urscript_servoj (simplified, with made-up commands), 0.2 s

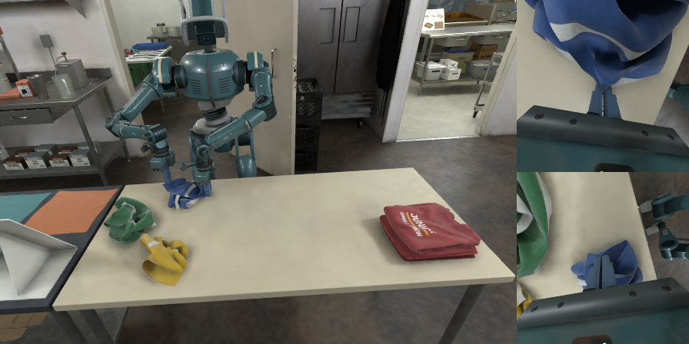R joints 53 38 -62 100 62 -97 -24, 457 -181 875, 1 0 -100, -97 23 -1, 2. L joints 77 5 -104 69 83 -71 -34, 479 -18 814, 0 0 -100, -98 20 0, 4. Torso joints 419. Base. Camera 1469 184 1524, -85 1 -53, 4 100 -5
right: servoj([0.9318, 0.6711, -1.0738, 1.7474, 1.0905, -1.6997, -0.4202])
right: rq_move(251)
left: servoj([1.3471, 0.0822, -1.8223, 1.2107, 1.4453, -1.2459, -0.5972])
left: rq_move(245)
set_torso([0.419])
set_base([0.000, 0.000, 0.0000])

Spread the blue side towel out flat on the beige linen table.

right: servoj([0.9376, 0.6724, -1.0701, 1.7481, 1.0963, -1.7064, -0.4221])
right: rq_move(255)
left: servoj([1.3529, 0.0891, -1.8186, 1.2233, 1.4457, -1.2513, -0.5843])
left: rq_move(241)
